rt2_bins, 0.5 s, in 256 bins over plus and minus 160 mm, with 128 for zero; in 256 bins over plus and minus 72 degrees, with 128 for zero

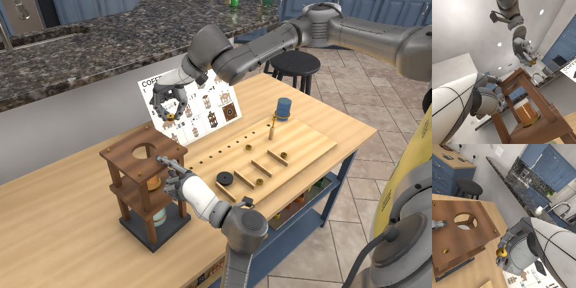R 676 -55 336, 0 -1 -100, 91 41 0, 14, tips 16 36 133, 26 66 135, 6 65 135, -11 47 60. L 569 90 243, 87 6 -49, -49 -4 -87, 0, tips 27 -85 102, 32 -126 128, 5 -44 70, -11 -40 63. Base. Camera 186 463 836, 42 -64 -65, -83 -56 2

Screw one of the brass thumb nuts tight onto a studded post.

0 153 210 170 128 129 151 254 127 127 129 128 128 128 128 128 128 128 128 128 128 128 128 128 128 128 255 128 128 128 127 132 128 128 128 128 128 128 128 128 128 128
